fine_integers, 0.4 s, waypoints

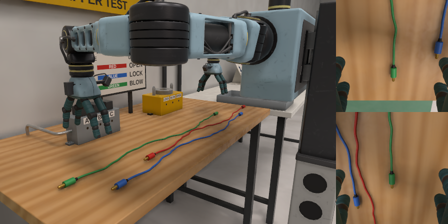R 400 -300 141, 0 0 -100, 100 -2 0, 112, tips 19 -66 131, 19 66 131, -19 66 131, -19 -66 131. L 406 443 140, 0 0 -100, -100 0 0, 112, tips 19 66 131, 19 -66 131, -19 -66 131, -19 66 131. Base. Camera -142 835 342, 56 -79 -25, -81 -58 0
40016,-30021,14070,-22401,-22015,-7,11170,1858,-6603,13109,1857,6601,13109,-1857,6602,13108,-1857,-6600,13109,40560,44275,14025,22153,-22261,31,11170,1857,6602,13109,1857,-6610,13105,-1857,-6610,13105,-1857,6598,13110,0,0,0

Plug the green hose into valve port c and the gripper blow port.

39858,-30320,11995,-22406,-22027,-25,9914,1858,-5403,13109,1857,5401,13109,-1857,5402,13108,-1857,-5400,13109,40339,44896,11928,22156,-22269,47,9921,1857,5402,13109,1857,-5410,13105,-1857,-5410,13105,-1857,5398,13110,-5,-1,1
